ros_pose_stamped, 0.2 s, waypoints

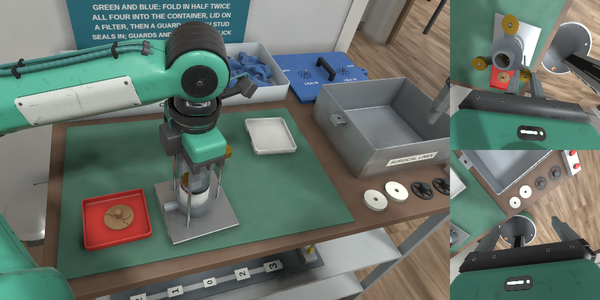R 570 -220 260, 0 0 -100, 0 -100 0, 110. L 407 241 178, 0 -1 -100, -82 -58 0, 23. Base. Camera 77 190 591, 70 1 -72, 13 -98 12
right_pose: {position: {x: 0.5705, y: -0.2202, z: 0.2600}, orientation: {x: 1.000, y: 0.000, z: -0.001, w: 0.001}}
right_gripper: {position: 0.1100}
left_pose: {position: {x: 0.4067, y: 0.2406, z: 0.1784}, orientation: {x: 0.889, y: -0.459, z: 0.000, w: 0.003}}
left_gripper: {position: 0.0231}
base: {forward: 0.0000, left: 0.0000, turn_left: 0.000}

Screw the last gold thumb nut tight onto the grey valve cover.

right_pose: {position: {x: 0.5709, y: -0.2208, z: 0.2597}, orientation: {x: 1.000, y: 0.000, z: -0.001, w: 0.000}}
left_pose: {position: {x: 0.4072, y: 0.2403, z: 0.1776}, orientation: {x: 0.898, y: -0.440, z: 0.000, w: 0.003}}
left_gripper: {position: 0.0331}
base: {forward: 0.0000, left: 0.0002, turn_left: 0.000}
